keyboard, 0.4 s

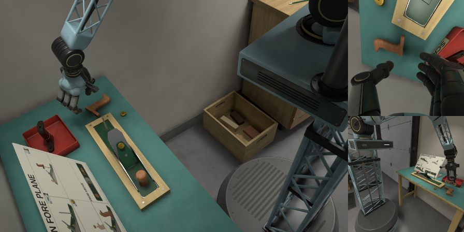R -450 807 839, -21 96 20, -53 6 -84, 63, tips 0 -44 176, 30 43 178, 0 42 178, -30 42 178. Base. Camera 923, -6 75 66, 100 8 0

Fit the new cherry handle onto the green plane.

> d17 r3 w26 i1 q26 l8
